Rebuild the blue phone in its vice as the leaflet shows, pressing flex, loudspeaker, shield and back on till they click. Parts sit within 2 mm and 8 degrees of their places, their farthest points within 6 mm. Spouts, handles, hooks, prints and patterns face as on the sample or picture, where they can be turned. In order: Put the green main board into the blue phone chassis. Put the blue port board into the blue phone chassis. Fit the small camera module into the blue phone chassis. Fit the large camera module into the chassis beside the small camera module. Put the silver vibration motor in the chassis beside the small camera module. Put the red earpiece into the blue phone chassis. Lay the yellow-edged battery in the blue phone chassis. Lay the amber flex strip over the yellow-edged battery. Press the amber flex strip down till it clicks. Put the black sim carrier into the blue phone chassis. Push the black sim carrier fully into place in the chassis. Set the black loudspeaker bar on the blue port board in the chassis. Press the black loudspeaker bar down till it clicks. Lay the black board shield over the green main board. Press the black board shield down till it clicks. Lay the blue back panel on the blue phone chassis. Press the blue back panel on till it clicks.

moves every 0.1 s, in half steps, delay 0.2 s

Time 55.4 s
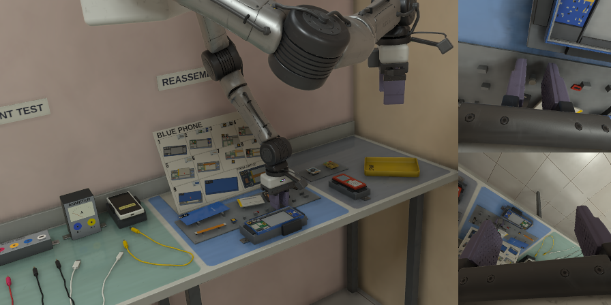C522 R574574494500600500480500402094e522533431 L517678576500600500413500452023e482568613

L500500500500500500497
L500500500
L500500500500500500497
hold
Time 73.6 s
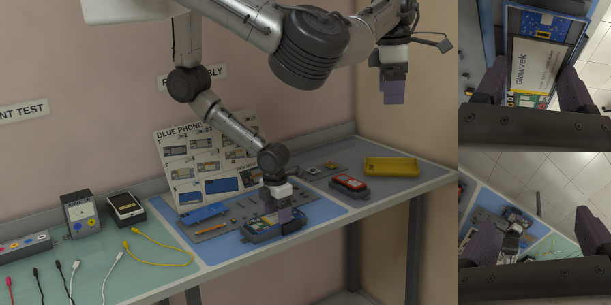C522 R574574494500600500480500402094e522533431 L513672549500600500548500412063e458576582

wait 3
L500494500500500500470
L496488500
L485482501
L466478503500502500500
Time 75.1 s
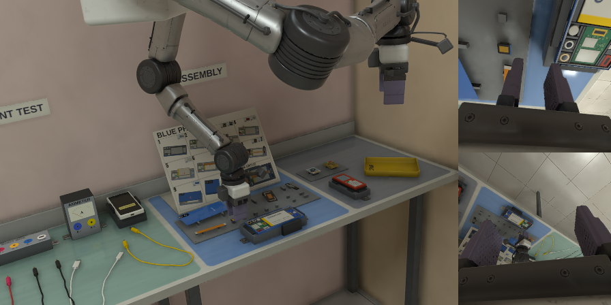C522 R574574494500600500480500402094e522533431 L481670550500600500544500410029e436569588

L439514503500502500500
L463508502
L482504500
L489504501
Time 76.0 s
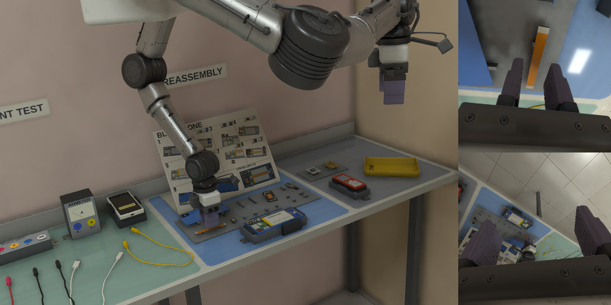C522 R574574494500600500480500402094e522533431 L464674551500600500542500409029e427565587

L503510501500502500497
L503518501
L503520501
L502516499
L500512500500498500497
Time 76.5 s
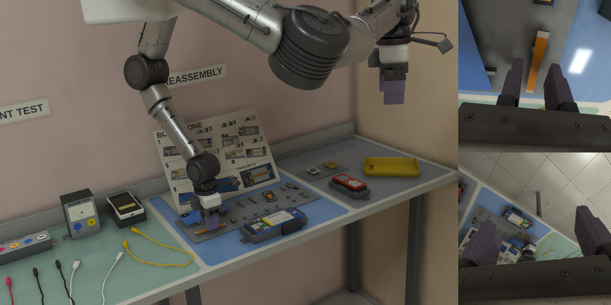C522 R574574494500600500480500402094e522533431 L464677551500600500541500409026e429566586

L500508500
L500504500500500500497
hold
hold
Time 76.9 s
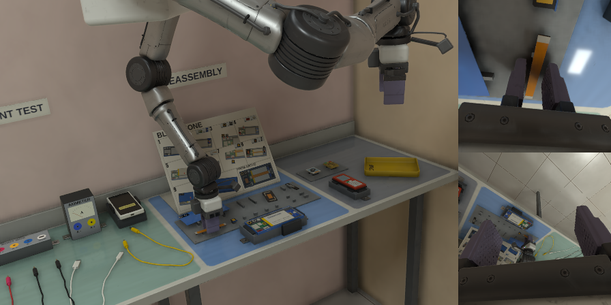C522 R574574494500600500480500402094e522533431 L464679551500600500542500409020e430567585

L500500500500500500497
hold
L500500500500500500497
hold
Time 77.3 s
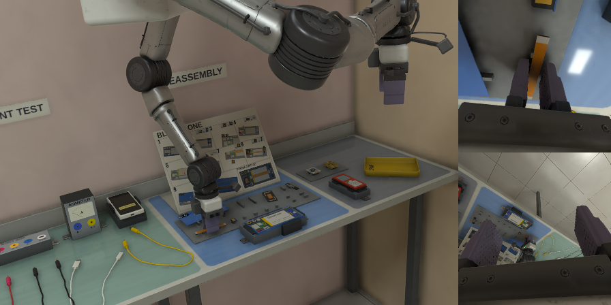C522 R574574494500600500480500402094e522533431 L464679551500600500542500409017e430567585

L500500500500500500497
hold
L500500500500500500497
hold
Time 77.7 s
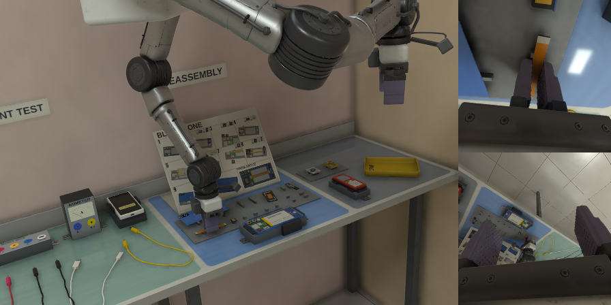C522 R574574494500600500480500402094e522533431 L464679551500600500542500409011e430567585

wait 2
L500492500
L503486501
L514476502
L535470499500498500500e504500518
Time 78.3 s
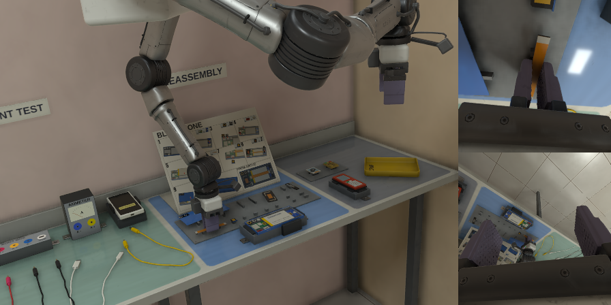C522 R574574494500600500480500402094e522533431 L464678550500600500542500409011e430567585

L568466498500496500500
L596470495500496500500
L609476496500496500500
L613482494500496500500
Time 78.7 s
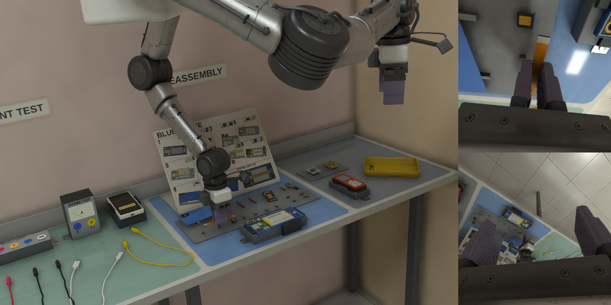C522 R574574494500600500480500402094e522533431 L474672550500600500543500410011e430567588

L612490496500496500500
L612496496500496500500
L601506497500496500500e578522486
L585512496500496500500e573518486
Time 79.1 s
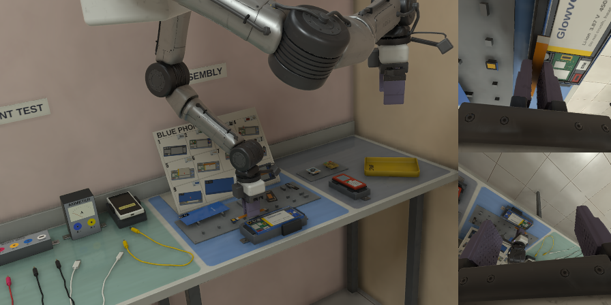C522 R574574494500600500480500402094e522533431 L501669549500600500546500411011e447573586

L553516499
L526516498500498500500
L506514499
L502510499
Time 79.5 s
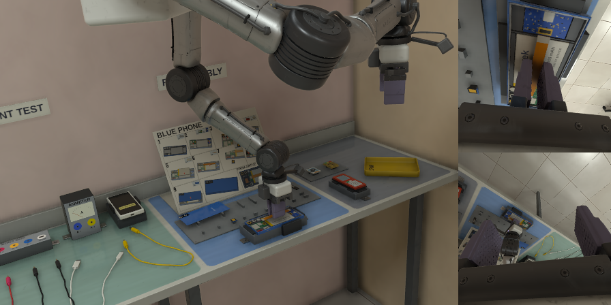C522 R574574494500600500480500402094e522533431 L513672549500600500548500412011e458576583

hold
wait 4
L500500500500500500505
hold
hold
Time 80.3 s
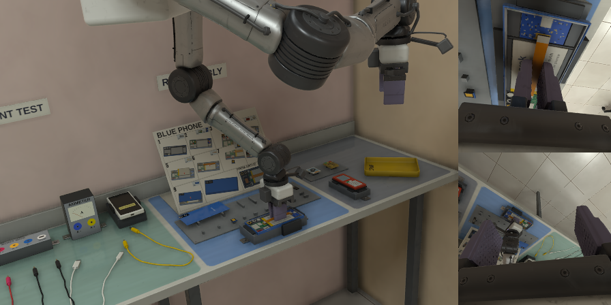C522 R574574494500600500480500402094e522533431 L514673549500600500548500412011e459576582

hold
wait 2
L500496500
L500492500
L502494495
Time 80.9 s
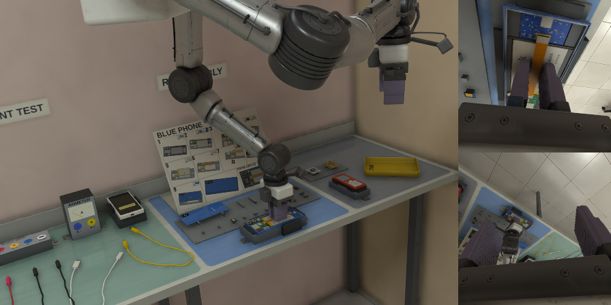C522 R574574494500600500480500402094e522533431 L514673549500600500548500412016e459576582

L504498489
L506500484
L505502487
L503504492
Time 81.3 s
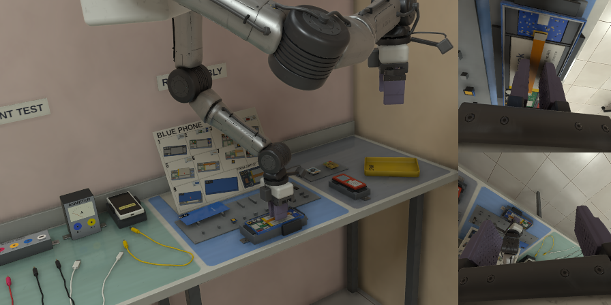C522 R574574494500600500480500402094e522533431 L514672547500600500548500412016e459576581

L501504497
hold
L500502500
hold
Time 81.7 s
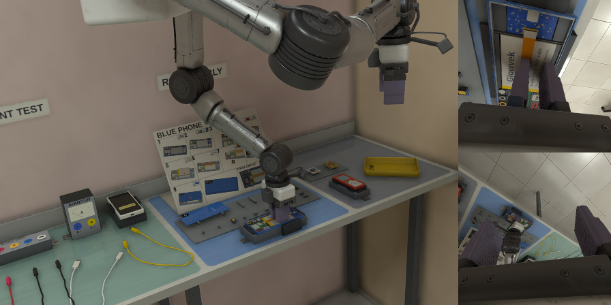C522 R574574494500600500480500402094e522533431 L515672546500600500548500412016e460576580

L501502502
hold
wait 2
L500506500
L501510502
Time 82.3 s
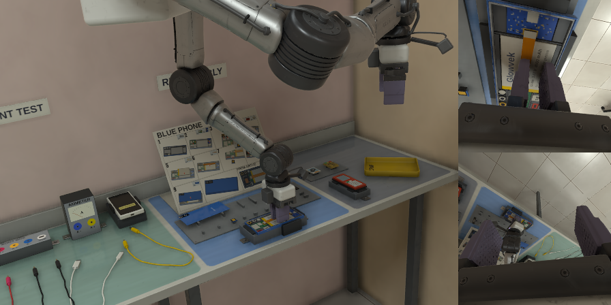C522 R574574494500600500480500402094e522533431 L515672546500600500548500412016e460576580

L501514502
L501516502
hold
hold
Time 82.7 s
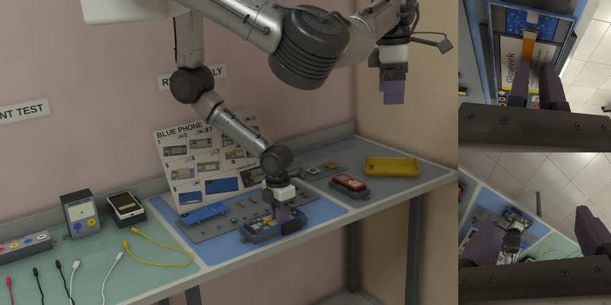C522 R574574494500600500480500402094e522533431 L515673546500600500548501412016e461576580

hold
L501510502
L501504502499498498513
L497494504499488498500
L491484504499474498500
L478480504500452500500
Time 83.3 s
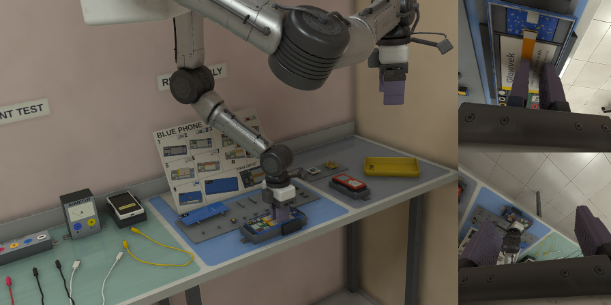C522 R574574494500600500480500402094e522533431 L515673546500600501550501413016e460576580

L466484508500434500500
L456490510500424500500
L452494515500422500500
L449498514500422500500e441480462
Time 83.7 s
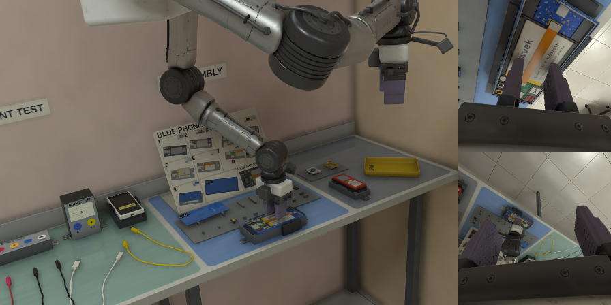C522 R574574494500600500480500402094e522533431 L511669547500600500574500432029e452575577

L445502516500422500500
L442508517500422500500e451480464
L441512516500424500500e457482481
L444516517502428499500e464486500
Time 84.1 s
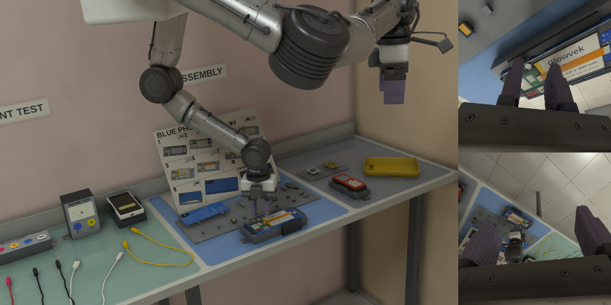C522 R574574494500600500480500402094e522533431 L500669550500600500599500483029e439571568

L445518516502436499500e472488507
L459516511500454500500e481492507
L472512507500474500500e491494504
L487508504500486500500e496498502
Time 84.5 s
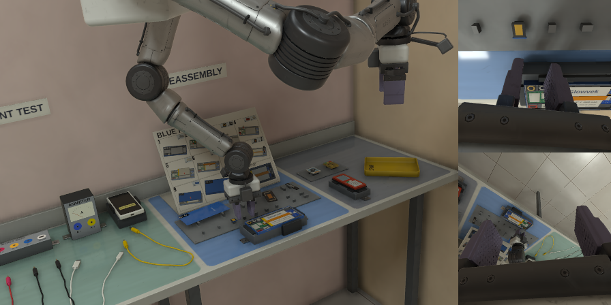C522 R574574494500600500480500402094e522533431 L488672553500600500594500535029e431568566

L492506502500492500500
hold
hold
hold
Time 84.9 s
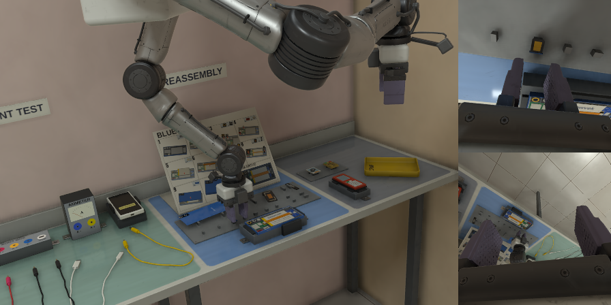C522 R574574494500600500480500402094e522533431 L484674555500600500588500548029e430567567

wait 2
L498510501500500500495
L499522503
L499524503
L500518500
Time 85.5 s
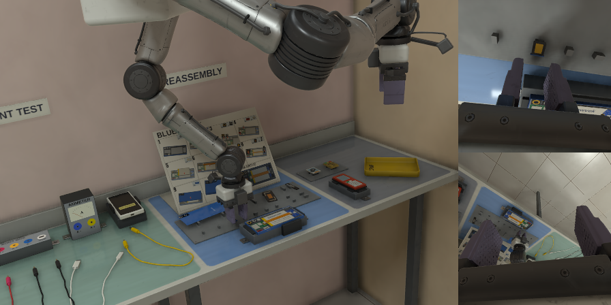C522 R574574494500600500480500402094e522533431 L483676555500600500588500548029e432568566

L497512499
L500506500
hold
L500502500
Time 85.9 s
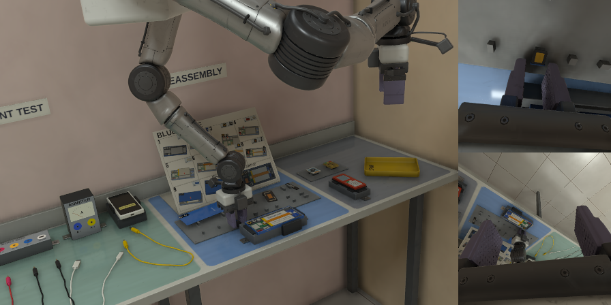C522 R574574494500600500480500402094e522533431 L483679555500600500588500548024e434569566

L500502500500500500496
L500500500
L500498500500500500496
hold
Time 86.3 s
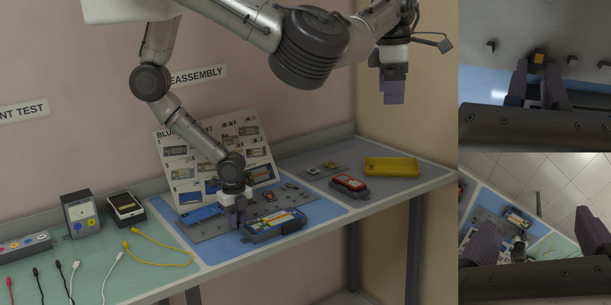C522 R574574494500600500480500402094e522533431 L484679555500600500588500548020e434569566

L500500500500500500496
hold
L500500500500500500496
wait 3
L500496500
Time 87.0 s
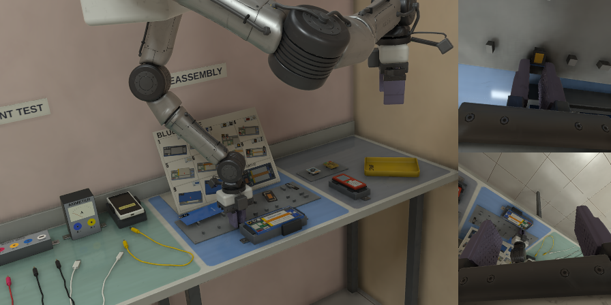C522 R574574494500600500480500402094e522533431 L484679555500600500588500548016e434569566

L500488500
L505474496
L512464488e482492500
L529456468e493498508
L546456449e511504499
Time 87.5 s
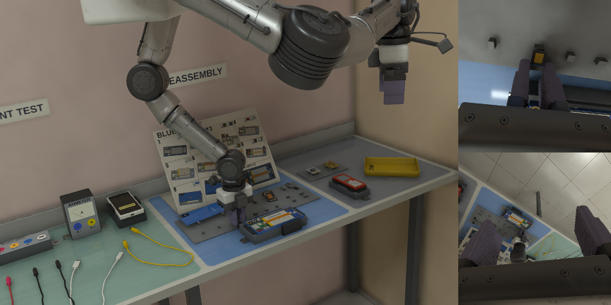C522 R574574494500600500480500402094e522533431 L484675554500600500588500548016e431567566

L562468432e537514493
L570484424e556522482
L572500425500502500500e573528485
L568510425e581524474
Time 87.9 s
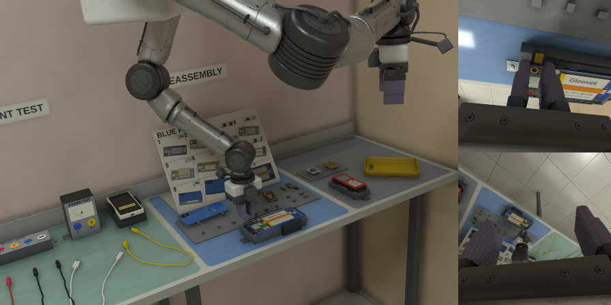C522 R574574494500600500480500402094e522533431 L494667543500600500588500548016e437570565

L558520436e578518473
L544526449e569512477
L525524474
L509518491
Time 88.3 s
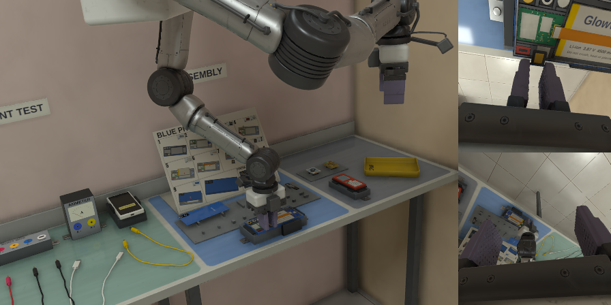C522 R574574494500600500480500402094e522533431 L507669529500600500588500547016e450573561

L501512497
L500508500
L500504500
hold
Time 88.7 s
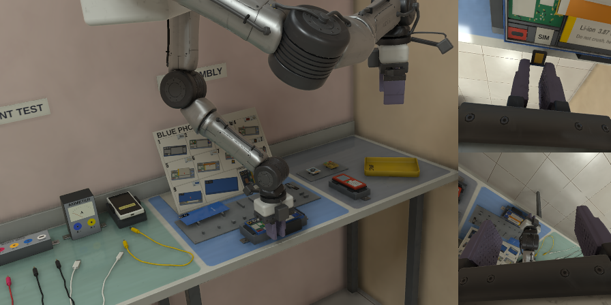C522 R574574494500600500480500402094e522533431 L510674526500600500588500547016e457574558

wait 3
L501500502
L502500504
L501500506
L497500508
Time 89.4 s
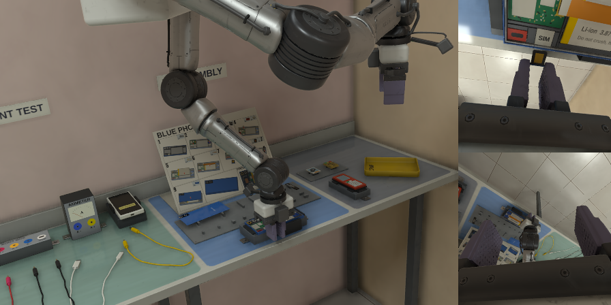C522 R574574494500600500480500402094e522533431 L510674526500600500588500547016e457575558

L495500509
L495500509
L495500507
hold
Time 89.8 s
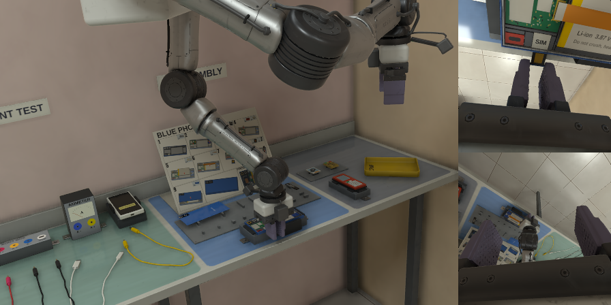C522 R574574494500600500480500402094e522533431 L510674527500600500588500547016e456575559

hold
L499502503
L501502497
L502500495
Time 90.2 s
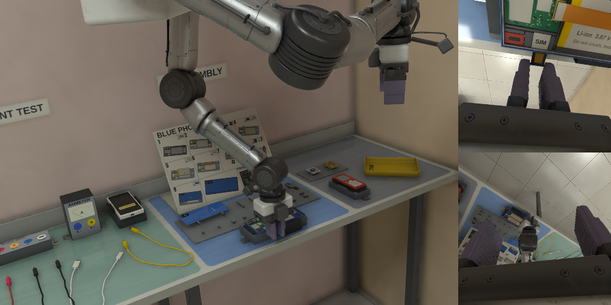C522 R575574494500600500480500402094e522533431 L510674527501600499588500547016e456575560

L503500492
hold
hold
hold
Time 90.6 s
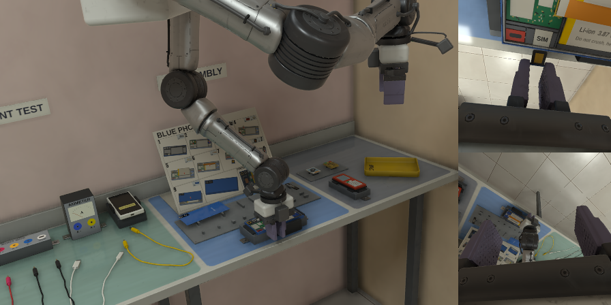C522 R574574494500600500480500402094e522533431 L510674526500600500588500547016e457575558

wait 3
L498500501
L497502504
L496502506
L495500509
L495500509
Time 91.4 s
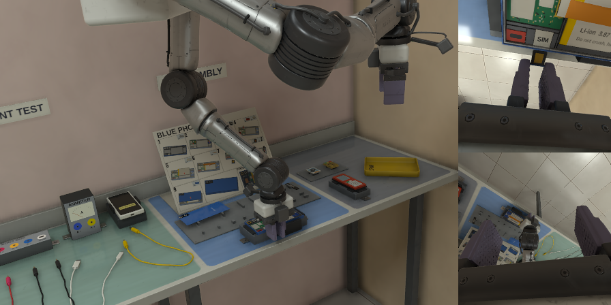C522 R574574494500600500480500402094e522533431 L510674527500600500588500547016e457575559

L496500506
hold
hold
L498502501
L503500496
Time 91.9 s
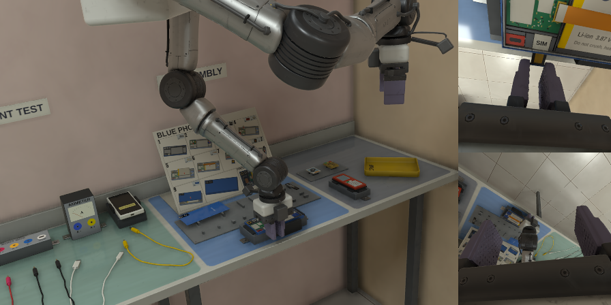C522 R574574494500600500480500402094e522533431 L509674527501600499588500547016e456574559

L504500494
L505500491
hold
hold
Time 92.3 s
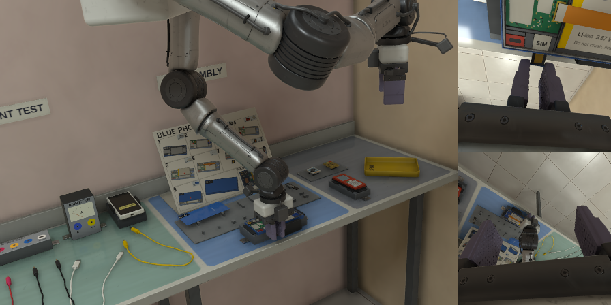C522 R574574494500600500480500402094e522533431 L510674527500600501588500547016e457574558

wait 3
L501500497
L497500504
L494500510
L491500513
L490502516
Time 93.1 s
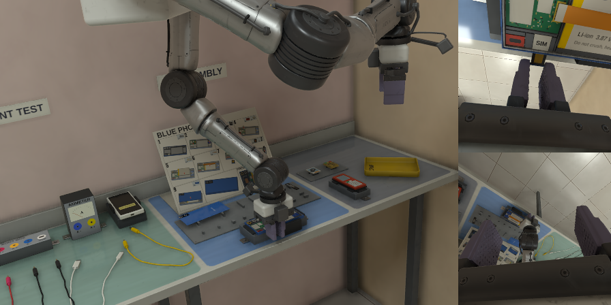C522 R574574494500600500480500402094e522533431 L510674527500600500588500547016e457574559

L488502521
L489502523
L493502517
hold
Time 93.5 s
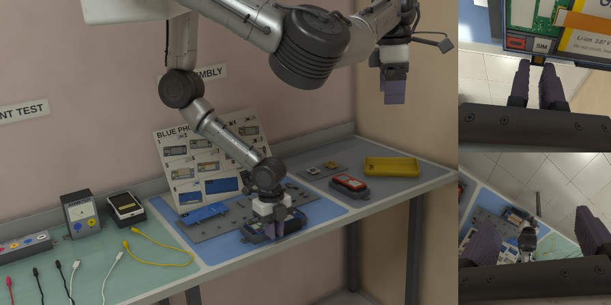C522 R575574494500600500480500402094e522533431 L509674528501600499588500547016e455574560

hold
L498500505
L499500503503500501510
L501500502503500501506
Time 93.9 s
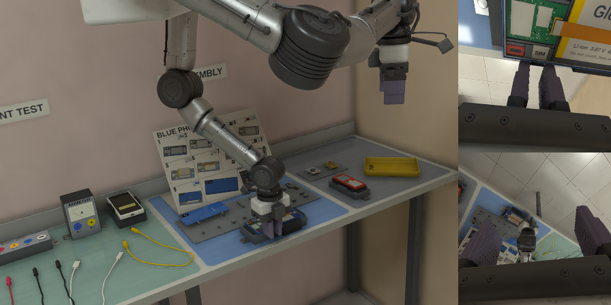C522 R574574494500600500480500402094e522533431 L508674529500600499588500547016e454574561

hold
L501500502500500500500
L500500500
hold
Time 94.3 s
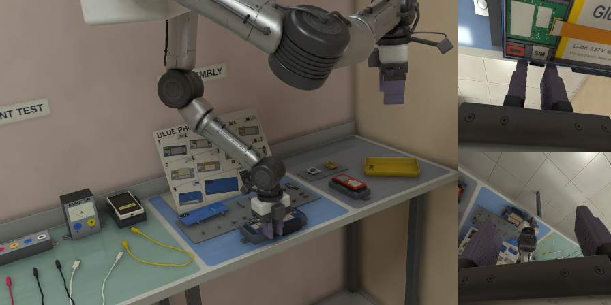C522 R574574494500600500480500402094e522533431 L508674530500600500588500547022e455574560

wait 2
L504500494
L505500488
L499500485
L488500488
